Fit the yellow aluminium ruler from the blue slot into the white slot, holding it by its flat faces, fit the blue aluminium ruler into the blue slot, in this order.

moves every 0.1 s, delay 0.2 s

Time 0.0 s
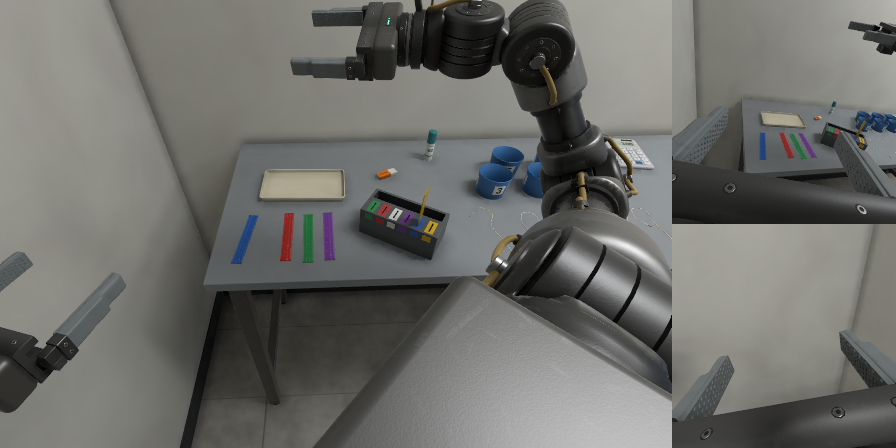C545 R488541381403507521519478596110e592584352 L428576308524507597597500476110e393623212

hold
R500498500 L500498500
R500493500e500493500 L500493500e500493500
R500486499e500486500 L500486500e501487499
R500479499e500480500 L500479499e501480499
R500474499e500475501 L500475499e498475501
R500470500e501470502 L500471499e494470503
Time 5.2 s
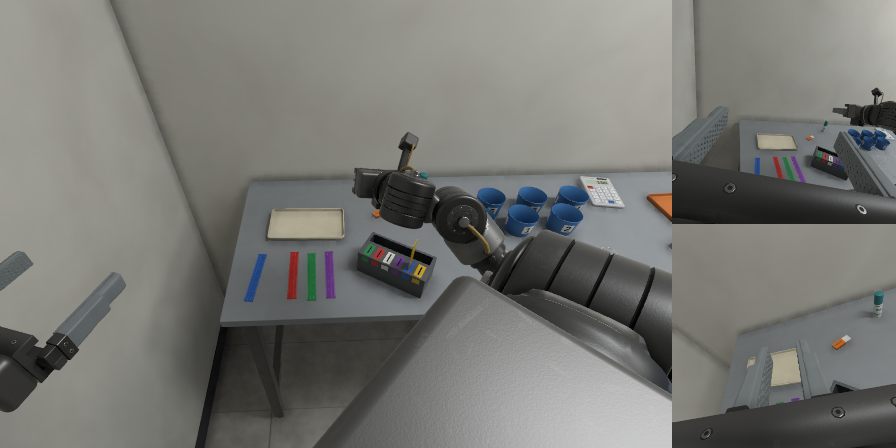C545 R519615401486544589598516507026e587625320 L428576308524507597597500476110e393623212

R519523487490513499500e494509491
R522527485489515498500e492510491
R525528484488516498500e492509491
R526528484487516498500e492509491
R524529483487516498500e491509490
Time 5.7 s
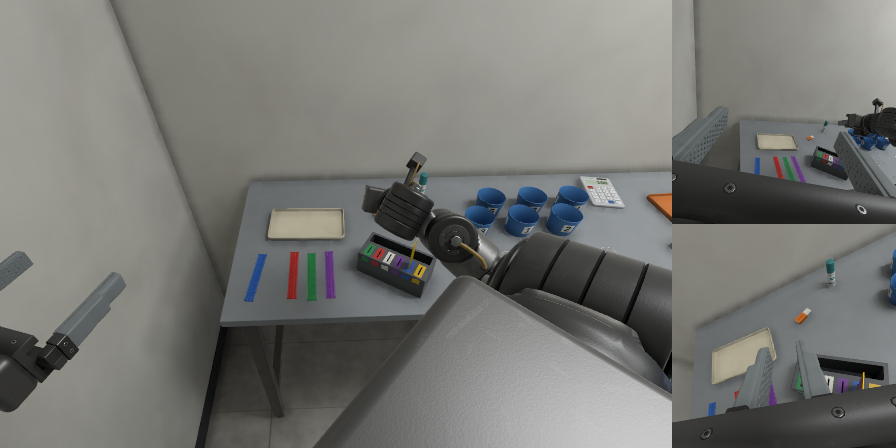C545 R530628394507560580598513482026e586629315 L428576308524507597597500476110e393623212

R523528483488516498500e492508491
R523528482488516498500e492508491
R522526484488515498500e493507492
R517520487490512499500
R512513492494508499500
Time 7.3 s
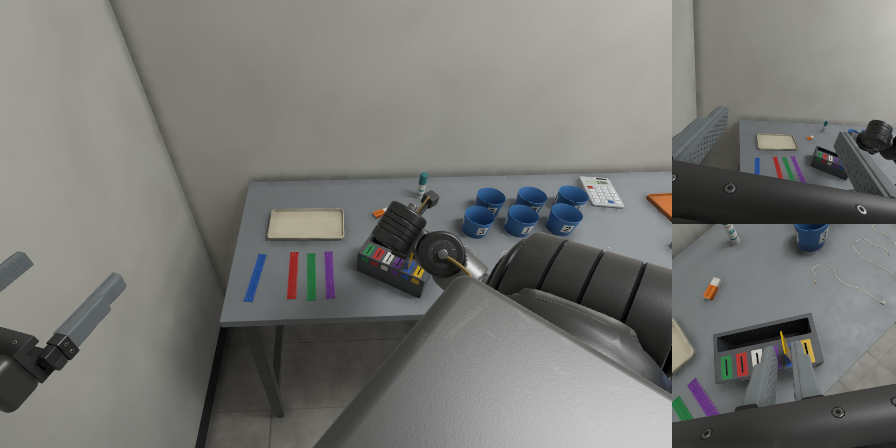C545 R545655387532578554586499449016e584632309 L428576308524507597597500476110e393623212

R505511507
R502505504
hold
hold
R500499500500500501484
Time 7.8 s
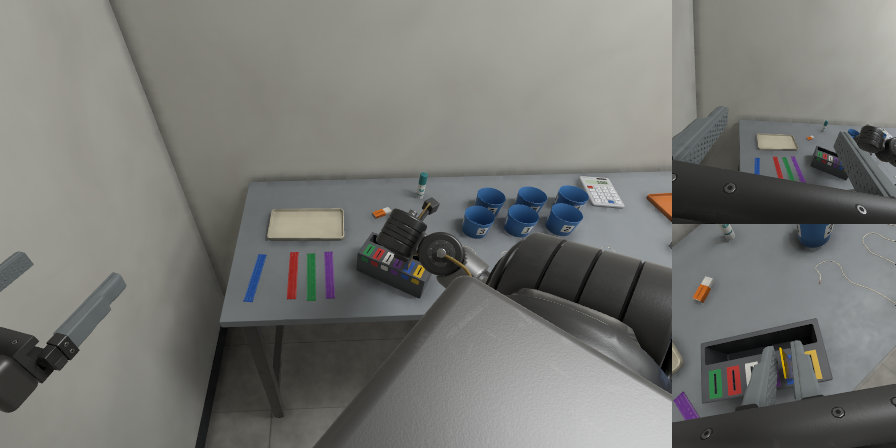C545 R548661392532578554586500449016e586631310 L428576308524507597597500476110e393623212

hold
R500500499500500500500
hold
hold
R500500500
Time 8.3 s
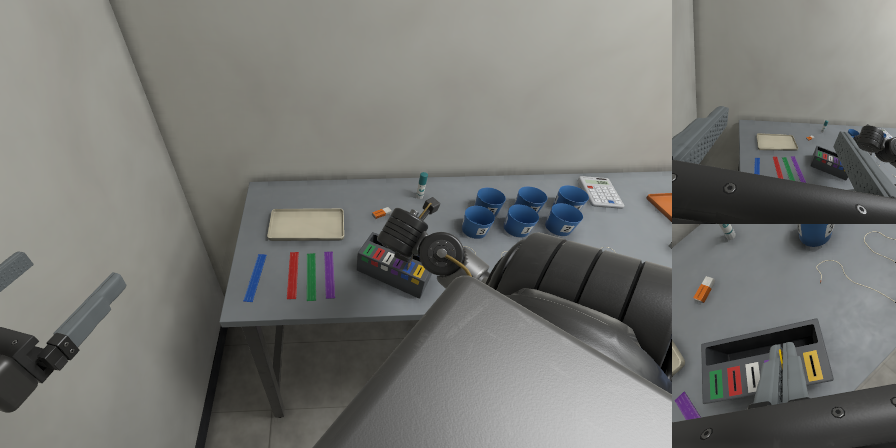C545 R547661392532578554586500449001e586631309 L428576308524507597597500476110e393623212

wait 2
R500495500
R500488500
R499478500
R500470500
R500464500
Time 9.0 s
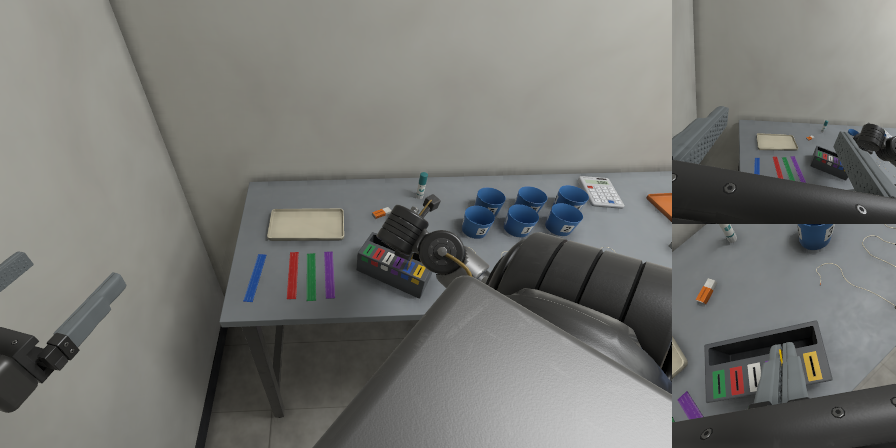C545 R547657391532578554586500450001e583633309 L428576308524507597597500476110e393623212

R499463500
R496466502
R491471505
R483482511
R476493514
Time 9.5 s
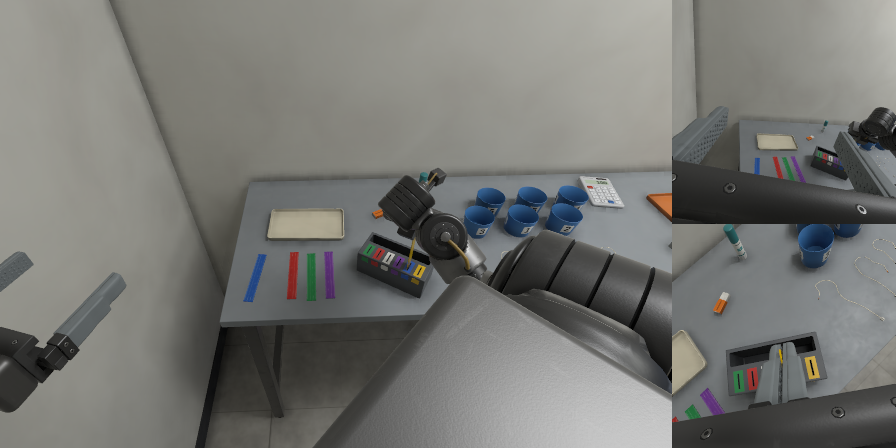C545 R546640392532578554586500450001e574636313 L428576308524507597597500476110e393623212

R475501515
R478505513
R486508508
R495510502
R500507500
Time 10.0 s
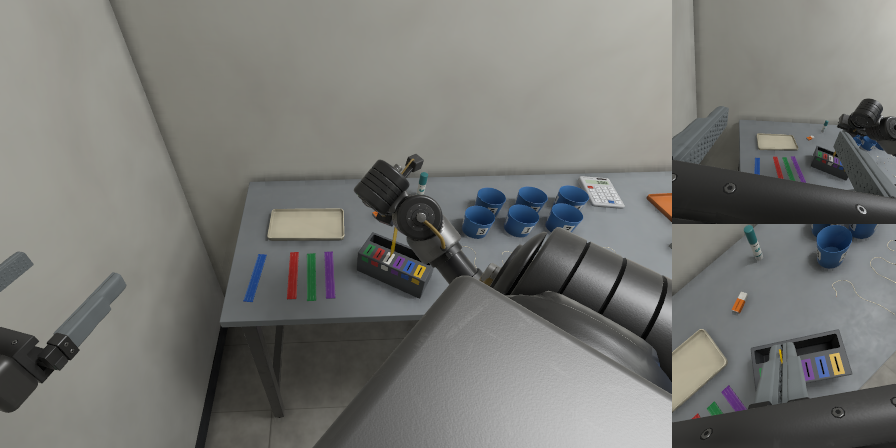C545 R536640398532578554586499449001e568633322 L428576308524507597597500476110e393623212

hold
hold
hold
hold
R500501500
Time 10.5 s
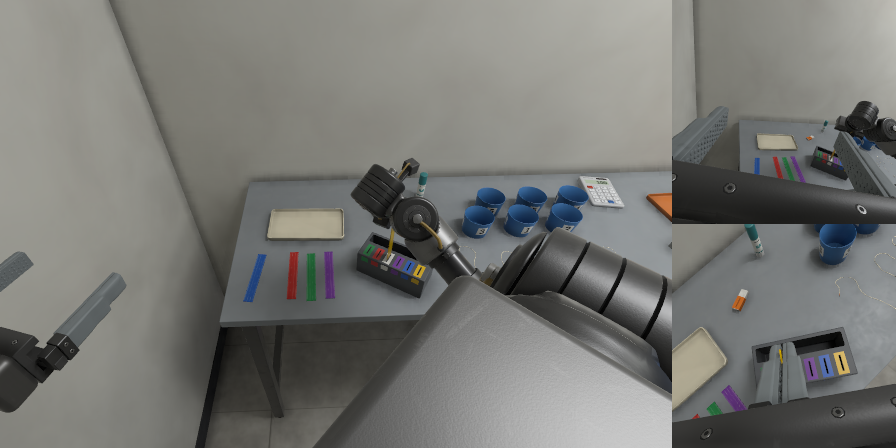C545 R535642399532578554586500449001e569633322 L428576308524507597597500476110e393623212

R500503500
R500505500
R500505500
R500505500
R500504500
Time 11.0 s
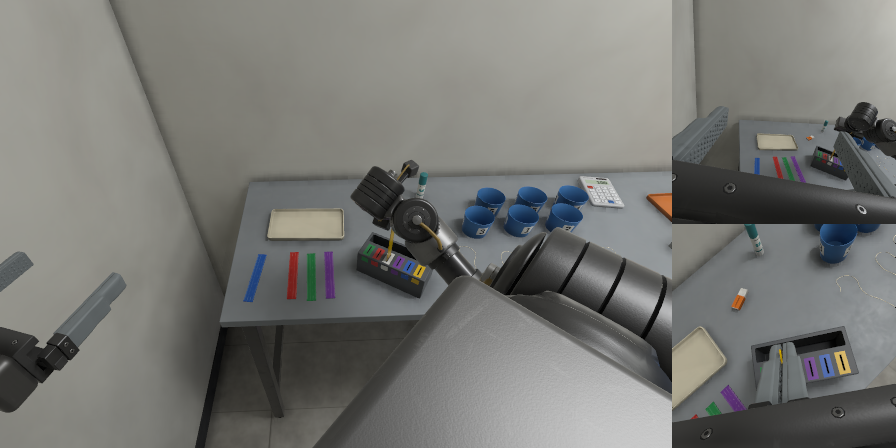C545 R535644399532578554586500449001e570633321 L428576308524507597597500476110e393623212

hold
hold
hold
R500505500
R500510499
R500518499
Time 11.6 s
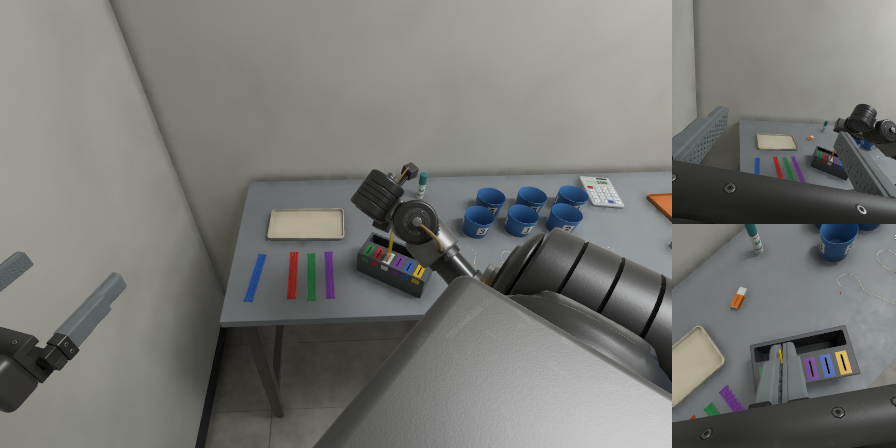C545 R535645399532578554586500449001e570633321 L428576308524507597597500476110e393623212

R500523500
R500526500
R500525500
R500521499
R500516499
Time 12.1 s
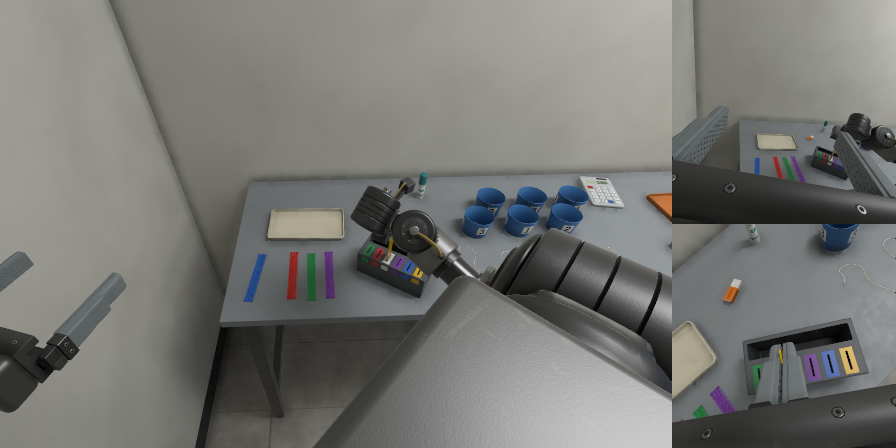C545 R535656399532578554586500449001e575632320 L428576308524507597597500476110e393623212

R500510500
R500505500500500500513
R500502500
hold
hold
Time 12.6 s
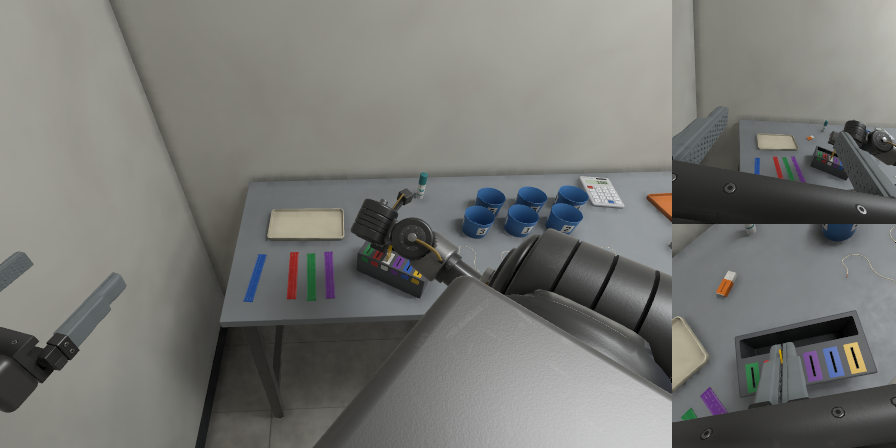C545 R535661399532578554586500449006e577631320 L428576308524507597597500476110e393623212

hold
hold
hold
R498495496
R495489492
R491479485
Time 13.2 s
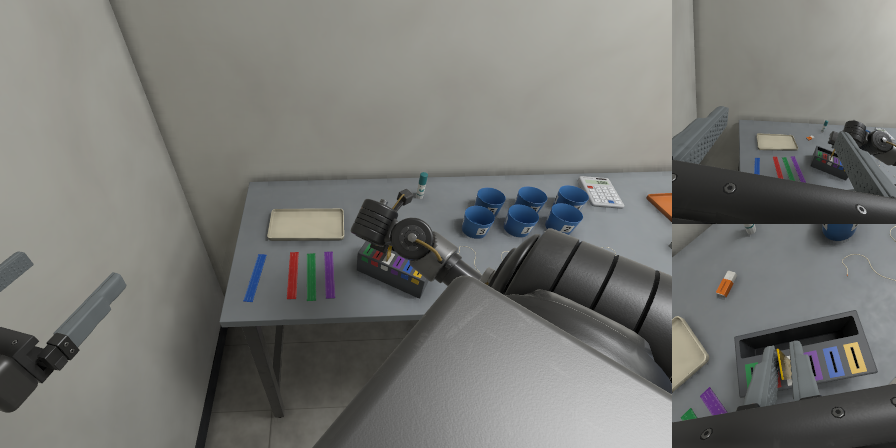C545 R535661398532578554586500449014e576631320 L428576308524507597597500476110e393623212

R485471480500499500526
R473472481499498501500
R461479486498496501500
R450491494498494500500
R445501502498493500500
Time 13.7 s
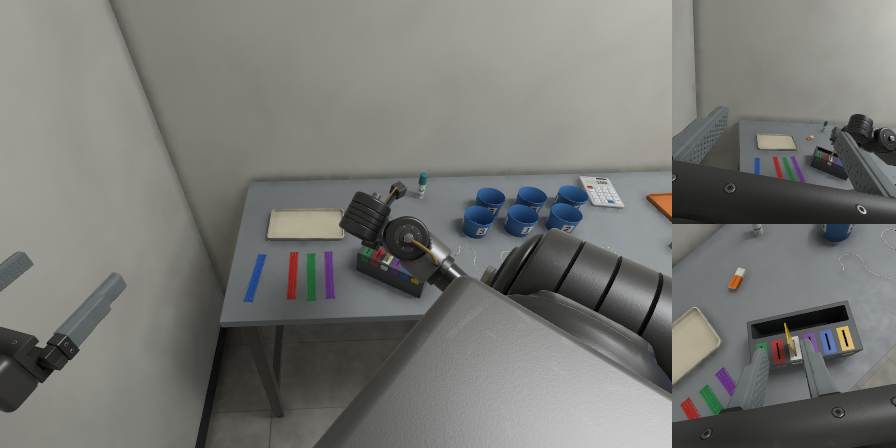C545 R525649391529579554588500452040e568634321 L428576308524507597597500476110e393623212

R442507506497493501500
R442508506497492501500
R442507506497492501500
R442507505497492501500
R442507506497492502500
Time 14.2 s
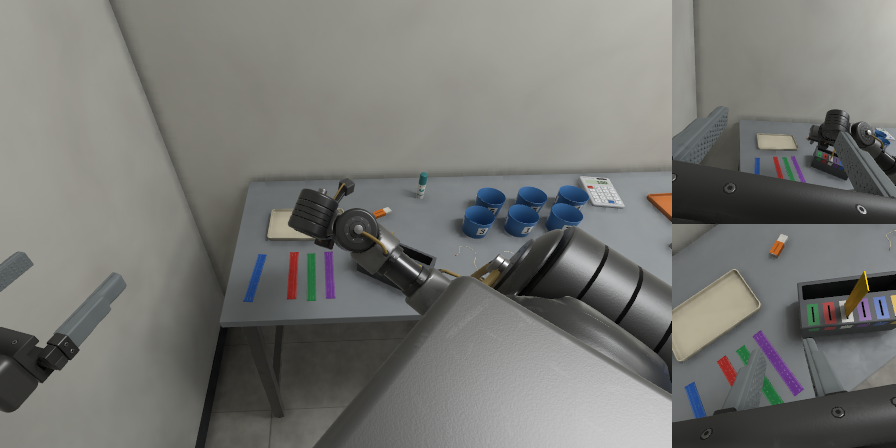C545 R497651392523581554593499463040e548634329 L428576308524507597597500476110e393623212

R442508505498492502500
R443507506498492502500
R443508505497492501500
R443511505497491501500
R445516505497492501500
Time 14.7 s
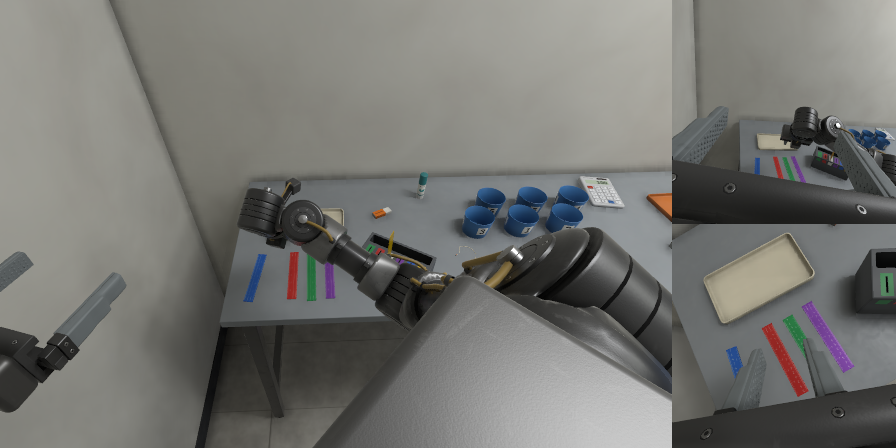C545 R469655395514584553597499476040e528629335 L428576308524507597597500476110e393623212

R454522504498493502500
R463527503498494502500
R475533502499495501500
R484536502499496501500
R492539500499497501500
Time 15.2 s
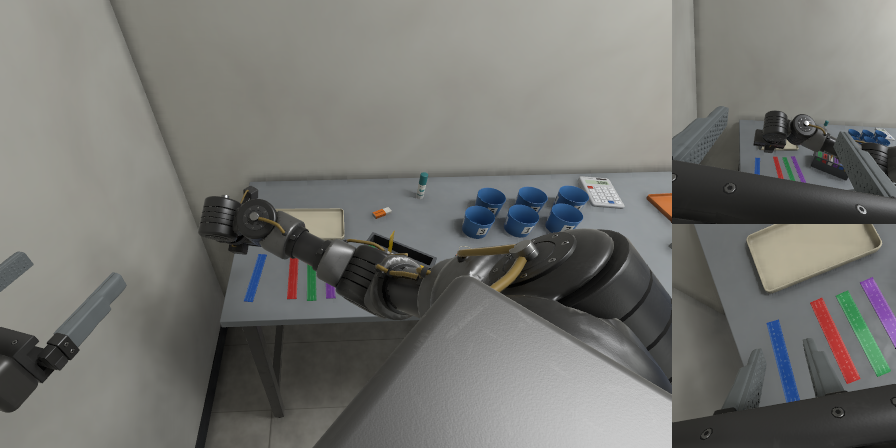C545 R447666398508586551599499487040e514622339 L428576308524507597597500476110e393623212

R497540500499497501500
R500541499499498501500e498504495
R501538499
R500531499499499501500
R500521500
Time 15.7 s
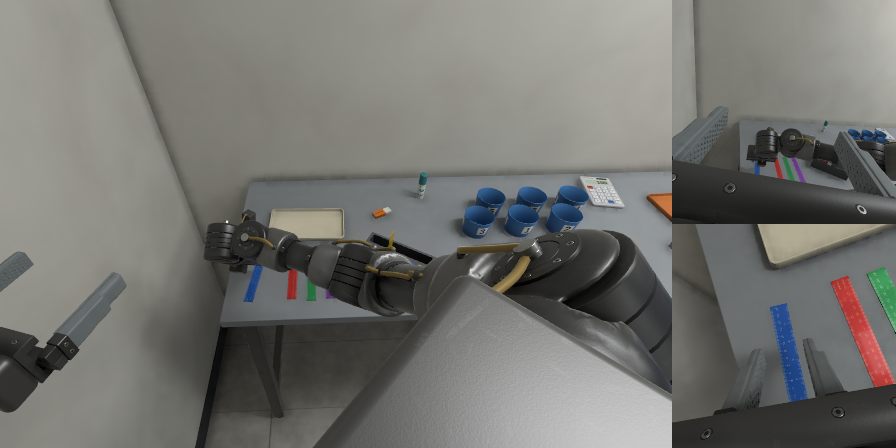C545 R445686398506586550600499490040e510622338 L428576308524507597597500476110e393623212

R500510500
R501504499
hold
hold
hold
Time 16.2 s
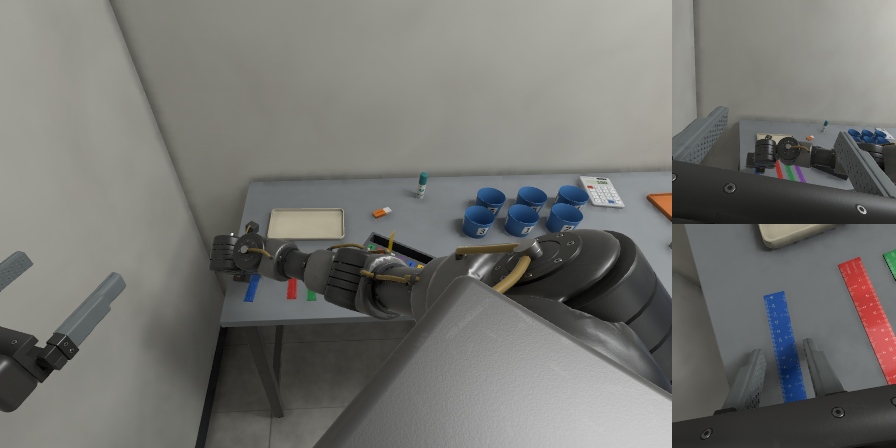C545 R445691398505587550600500491040e509622337 L428576308524507597597500476110e393623212

R500501500500499500496
R499503500
R500505499
R500505499
R500506500
R500506500
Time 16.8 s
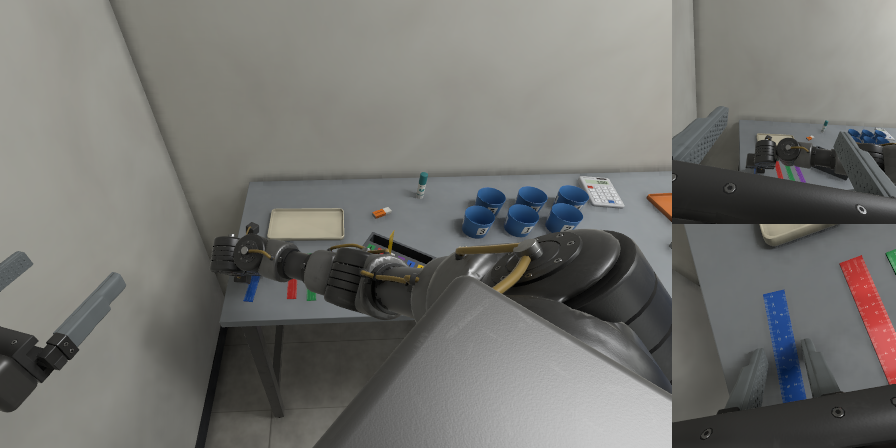C545 R445693398504587550600500492036e509622337 L428576308524507597597500476110e393623212

R499504500
R500500500
hold
hold
hold
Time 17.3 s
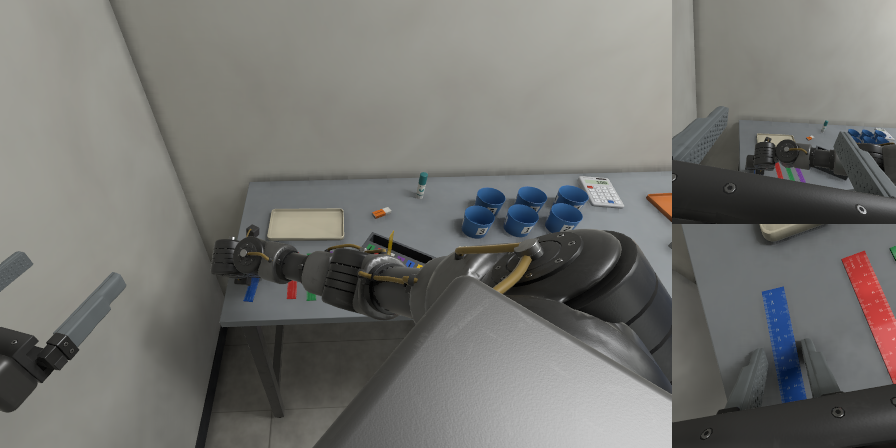C545 R445694398504587550600500492036e508622337 L428576308524507597597500476110e393623212

hold
hold
R500500500500500500484
hold
hold
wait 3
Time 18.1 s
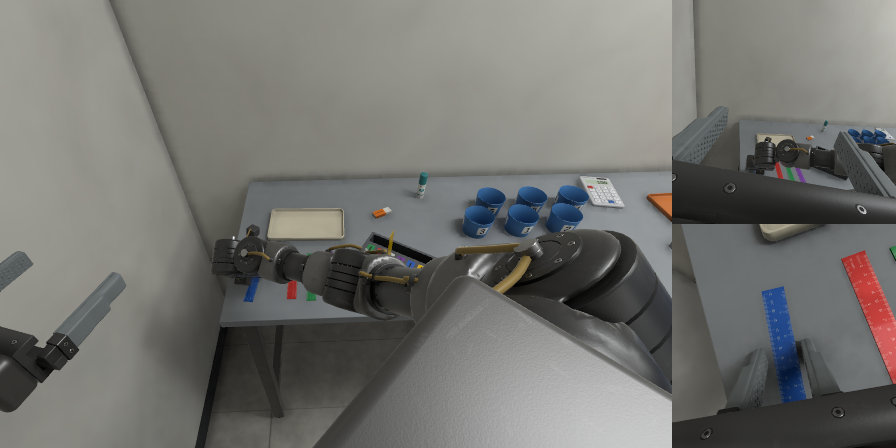C545 R445694398504587550600500492032e508622337 L428576308524507597597500476110e393623212

hold
R500500500501500500494
hold
R500500500500500500500
hold
hold
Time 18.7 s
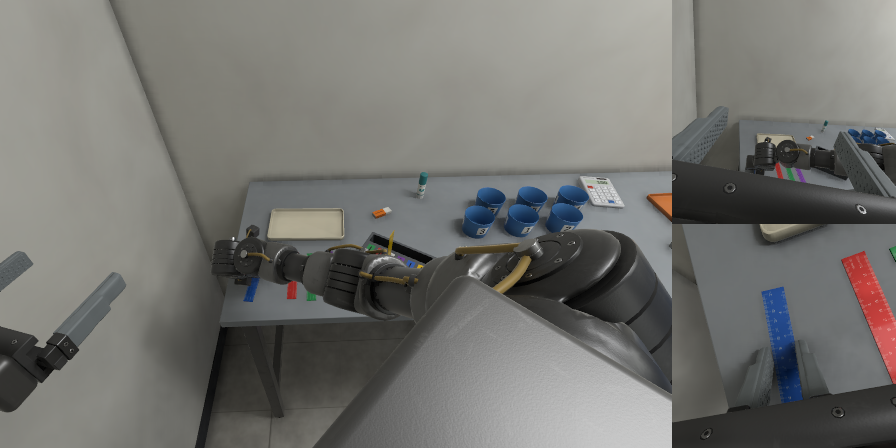C545 R445694398504586551600500492024e508622337 L428576308524507597597500476110e393623212

R501494499
R503489497500498500500
R507484491500493500500
R512484485500488500500
R516489482500484500500
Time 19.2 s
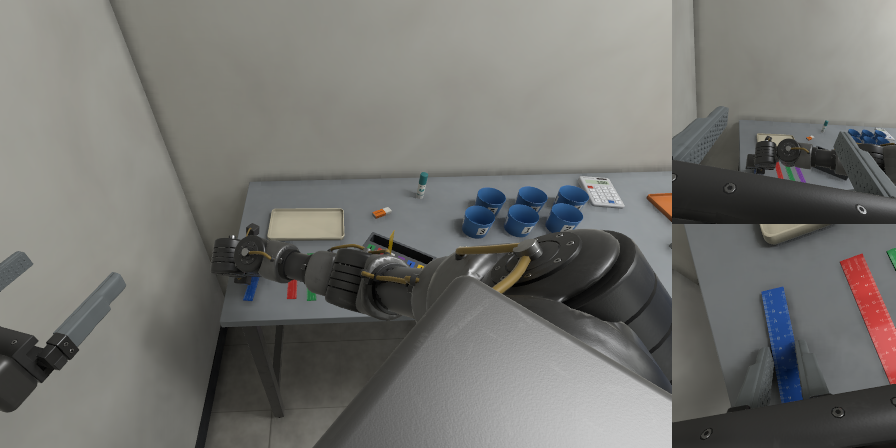C545 R446691397503586550600500494024e513623337 L428576308524507597597500476110e393623212

R518495481500482500500
R518500480500481500500
R517500480500480500500
R516500479500480499500
R516500479500481499500
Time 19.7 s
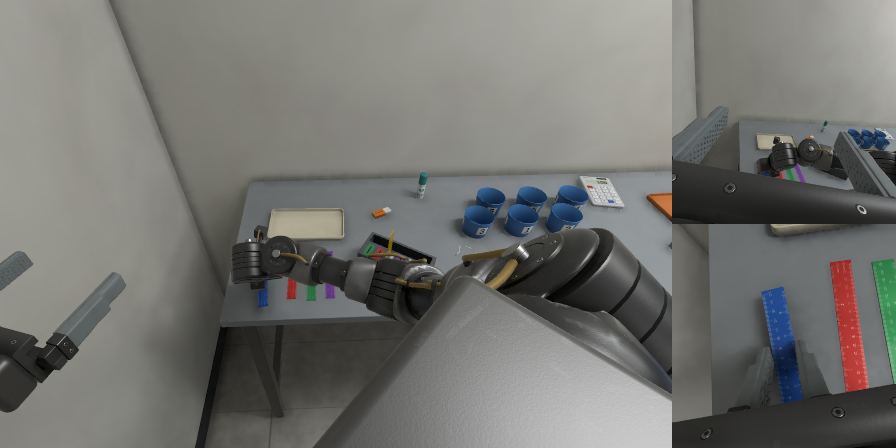C545 R453687388489586549598500522024e533629336 L428576308524507597597500476110e393623212

R516501479499481500500e532504494
R517501480499481500500
R516501480499481500500
R516502480500482500500
R515508482500485500500
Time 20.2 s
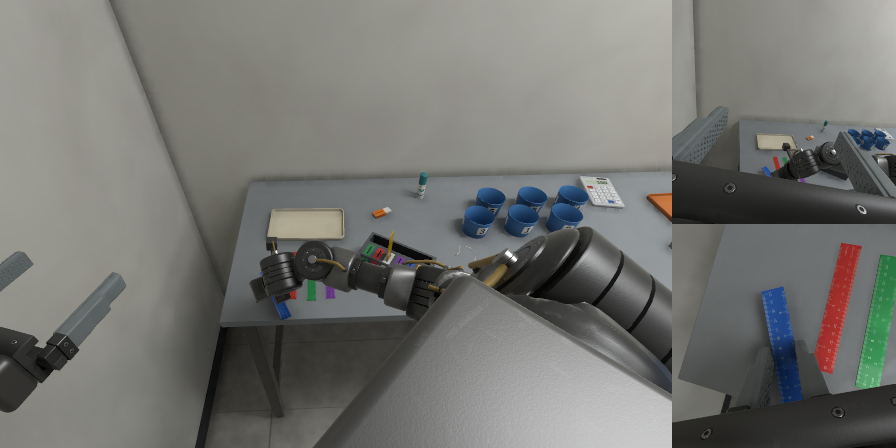C545 R461687377474586543585500553024e549630334 L428576308524507597597500476110e393623212

R512514485500488500500
R508516490500492500500
R505514494500496500514
R502508498
hold
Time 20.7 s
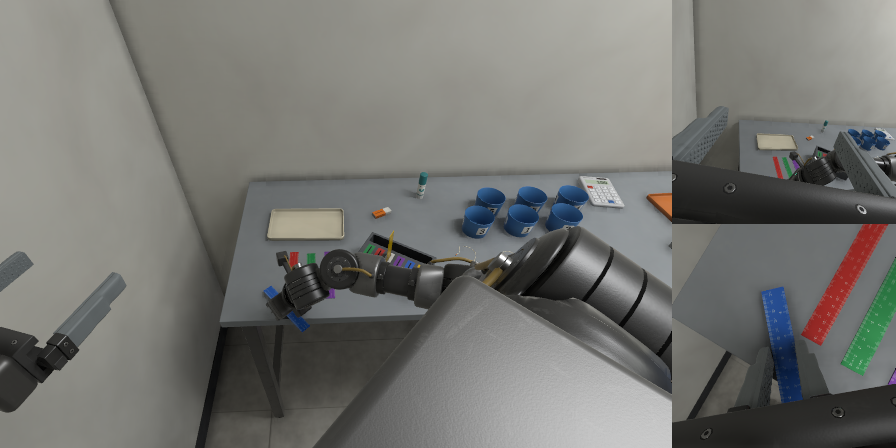C545 R467693370465586536572499570024e558628335 L428576308524507597597500476110e393623212

hold
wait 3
Re500495506
Re500491512
R500498500500501501500e501490512
R500493499500502504500e505496504
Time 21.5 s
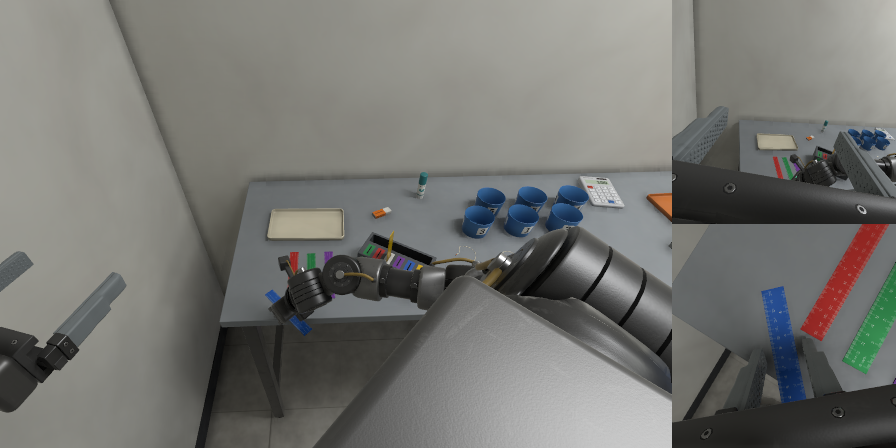C545 R468694370465586536572499570038e558627337 L428576308524507597597500476110e393623212

R499487499500505507500e511500496
R500485497500508511500e517503491
R502487494501511514500
R503492491501511516500
R504496489501512516500
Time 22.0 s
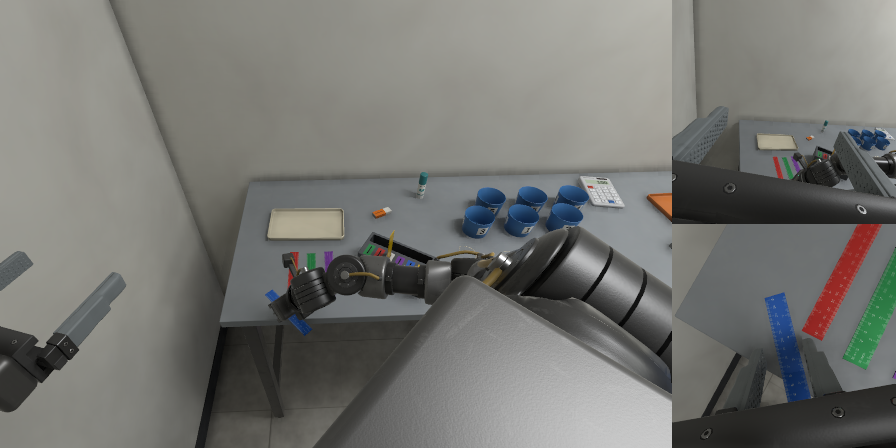C545 R467689369459582539577508564038e565626335 L428576308524507597597500476110e393623212

R504497489502512516500
R505498489502512516500
R505498489502511516500
R505498489502512516500
R505498489502512516500
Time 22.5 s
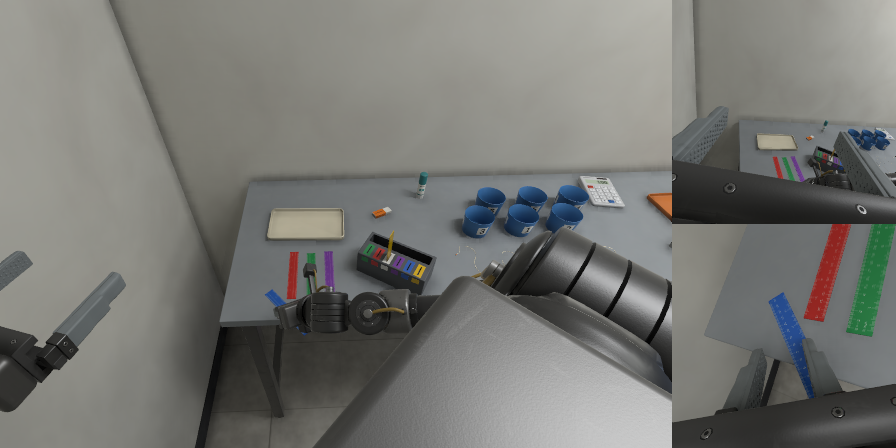C545 R469687364448569550583528548038e573630325 L428576308524507597597500476110e393623212

R505498489501512516500
R506498490501512516500
R506498490502512516500
R506498490502512515500
R506498489502512515500
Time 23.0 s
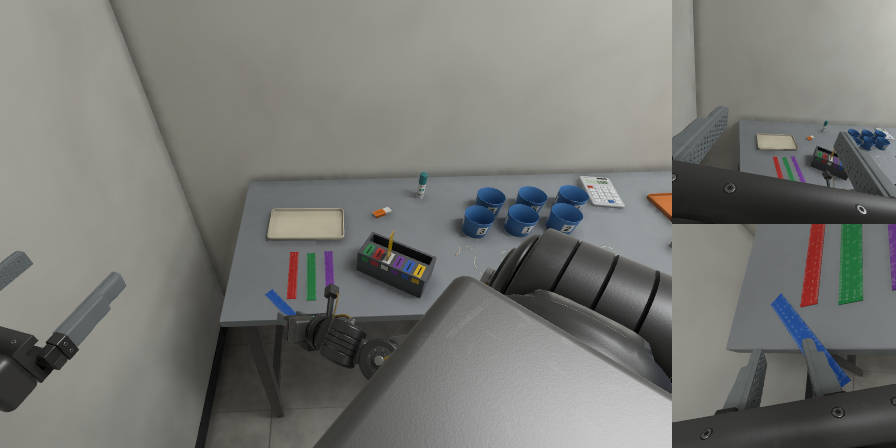C545 R472686359442553562580550532038e575636311 L428576308524507597597500476110e393623212

R506498490501512516500
R507499490501512516500
R506498491502512516500
R506500490502512515500
R506500491501512515500
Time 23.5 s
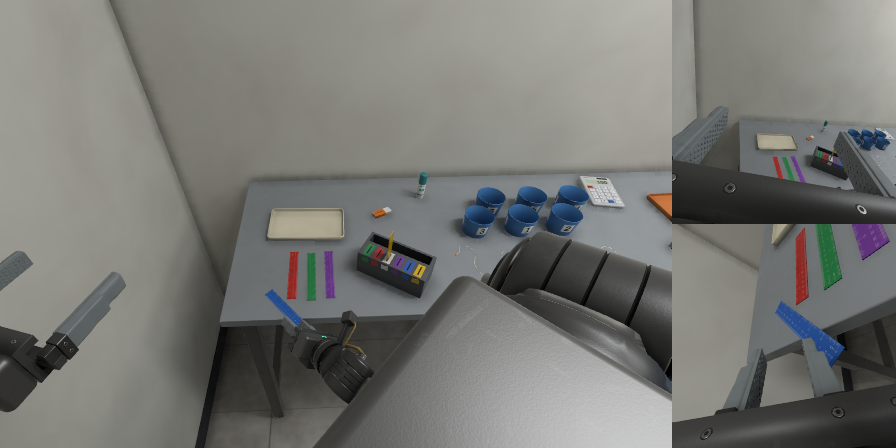C545 R475685354445536575569570518038e572642295 L428576308524507597597500476110e393623212

R506501492501512516500
R505502493501512516500
R505503494501512516500
R505504495501512515500
R505506495501512515500
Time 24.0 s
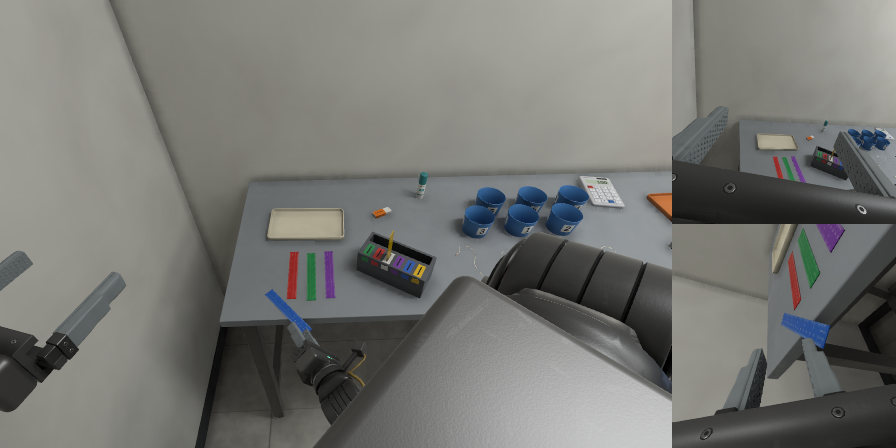C545 R478686350453520586550586507038e564646281 L428576308524507597597500476110e393623212

R504507496502512515500
R504509497502512516500
R503510500501512516500
R503511500501511516500
R503511500501511515500
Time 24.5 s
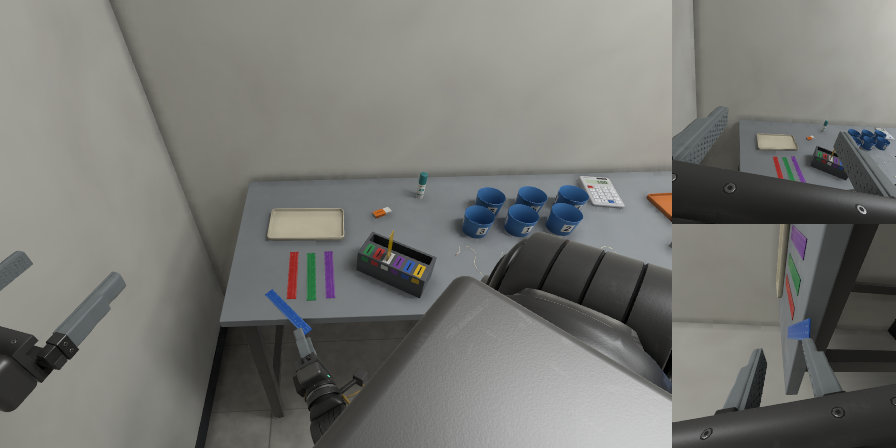C545 R480689348468507594526597501038e549648270 L428576308524507597597500476110e393623212

R503511500501511514500
R502509500500510512500
R501507499500507509500
R501504499
hold
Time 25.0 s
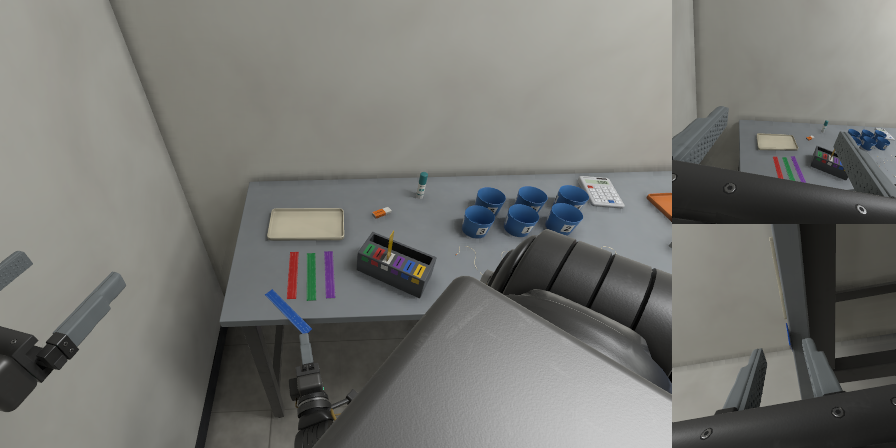C545 R482694348484500599502600500038e531647265 L428576308524507597597500476110e393623212

hold
hold
R500500504500501500486
R499500509500501500478
R498500517
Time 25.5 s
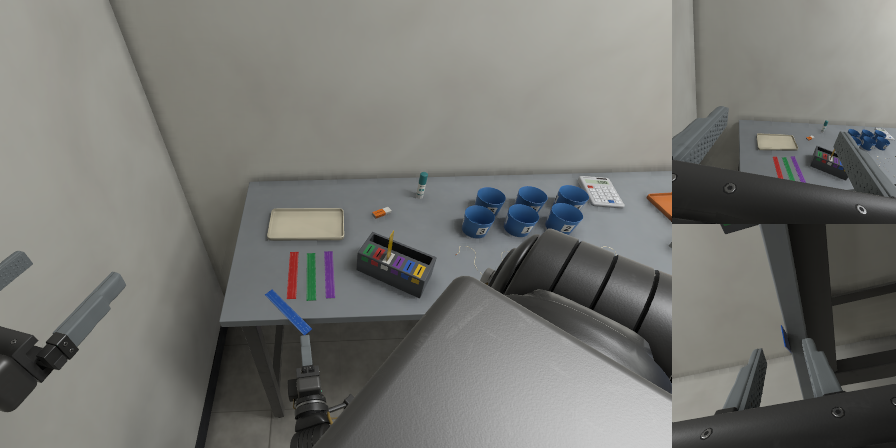C545 R482695348486500599500600500038e529647266 L428576308524507597597500476110e393623212

R498500523499500500500
R498500525
R498500522
R498500516
R498500511
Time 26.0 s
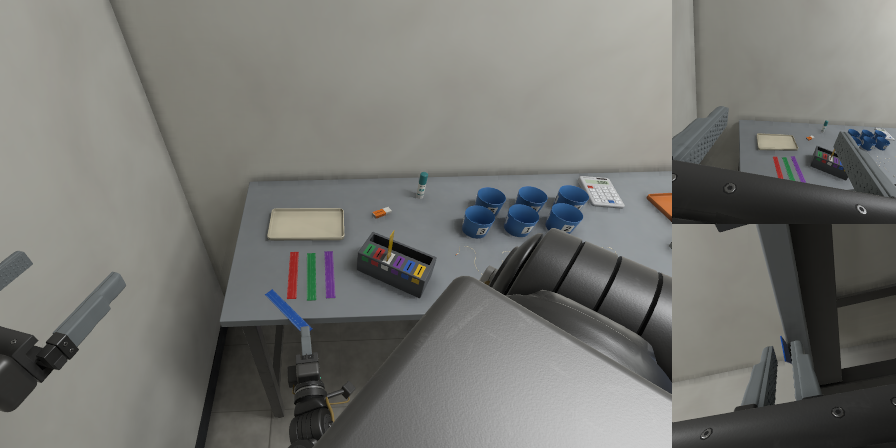C545 R481695357487500599500600500016e527648272 L428576308524507597597500476110e393623212

R499500506
hold
hold
R501500500500500500484
hold
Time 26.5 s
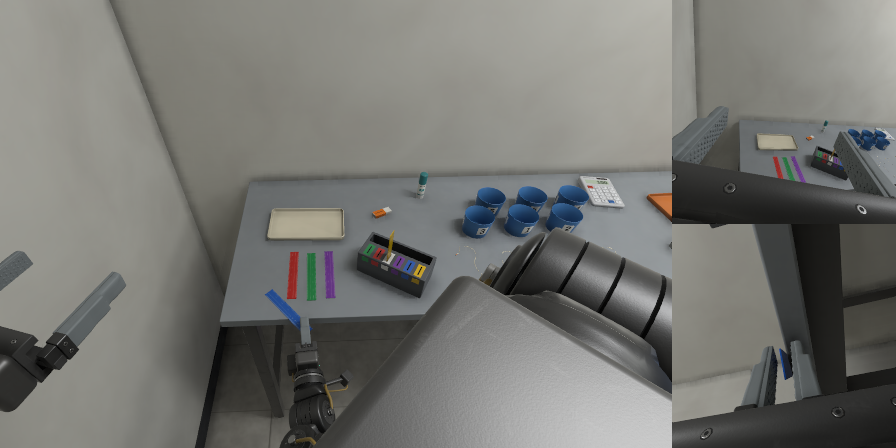C545 R480695361487500599500600500016e526648274 L428576308524507597597500476110e393623212

hold
hold
hold
hold
hold
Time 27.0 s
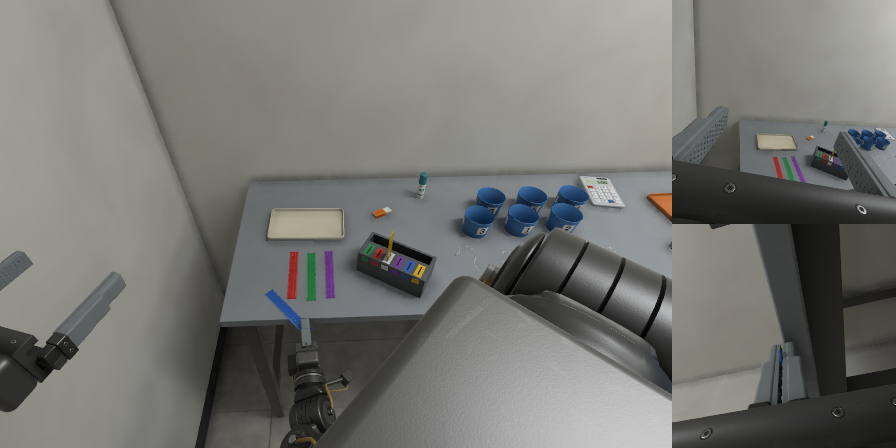C545 R480695361487500599500600500001e527648274 L428576308524507597597500476110e393623212

hold
R499493499e506500502
R501485501
R506473508498500497500
R512464516496499495500
R518460524494498492500
R523460531492498490500
